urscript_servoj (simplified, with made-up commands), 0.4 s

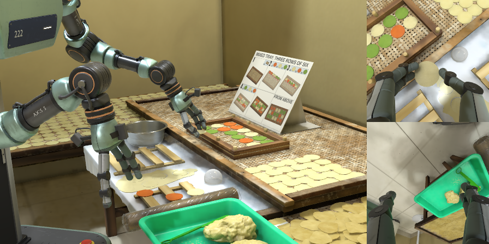R joints 3 6 117 7 -108 -87, 452 -259 229, 20 0 -98, 0 100 0, 126, tips 0 -75 146, 12 74 147, -12 74 147. L joints -22 47 104 32 -50 103, 435 456 141, 49 8 -87, -3 -99 -10, 43, tips 0 30 145, 12 -26 145, -12 -34 147. Torso joints 497. Base. Camera 885 -1208 653, -28 92 -27, 96 28 -5
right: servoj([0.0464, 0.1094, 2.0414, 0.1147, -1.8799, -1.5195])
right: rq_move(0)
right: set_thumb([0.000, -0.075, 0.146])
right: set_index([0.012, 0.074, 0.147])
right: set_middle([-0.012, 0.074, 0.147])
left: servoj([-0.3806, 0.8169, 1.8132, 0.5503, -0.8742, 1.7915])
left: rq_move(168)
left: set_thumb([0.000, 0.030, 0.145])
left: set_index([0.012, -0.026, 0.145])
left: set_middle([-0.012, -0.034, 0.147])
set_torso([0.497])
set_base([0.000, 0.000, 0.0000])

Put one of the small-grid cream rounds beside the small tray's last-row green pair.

right: servoj([0.0465, 0.1088, 2.0416, 0.1136, -1.8803, -1.5199])
left: servoj([-0.2707, 0.8926, 1.5382, 0.7006, -0.7852, 1.7432])
left: rq_move(198)
left: set_thumb([0.000, 0.025, 0.144])
left: set_index([0.012, -0.026, 0.146])
left: set_middle([-0.012, -0.026, 0.145])
set_base([0.000, 0.000, 0.0001])
